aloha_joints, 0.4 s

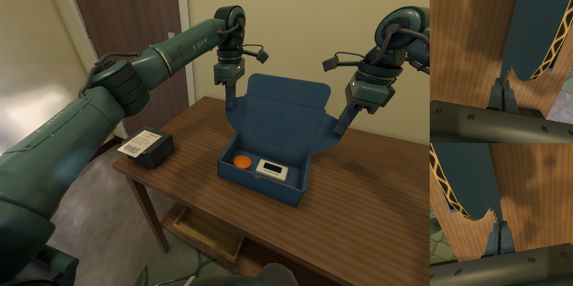R joints 99 29 -80 72 -84 103 -35, 550 -163 177, 1 7 -100, 98 -18 -1, 2. L joints 96 14 -73 47 -94 105 -65, 602 129 176, -1 -8 -100, -99 17 0, 2. Torso joints 261. Base. Head 18 39. Camera 111 26 420, 74 23 -63, 30 -95 0
[1.682, 0.242, -1.280, 0.825, -1.635, 1.841, -1.140, 0.02, 1.724, 0.510, -1.400, 1.255, -1.469, 1.789, -0.614, 0.02, 0.261, 0.000, 0.000, 0.000, 0.306, 0.680]

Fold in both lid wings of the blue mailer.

[1.672, 0.279, -1.273, 0.907, -1.632, 1.838, -0.931, 0.00, 1.726, 0.528, -1.401, 1.303, -1.468, 1.780, -0.419, 0.00, 0.261, 0.000, 0.000, 0.000, 0.306, 0.680]
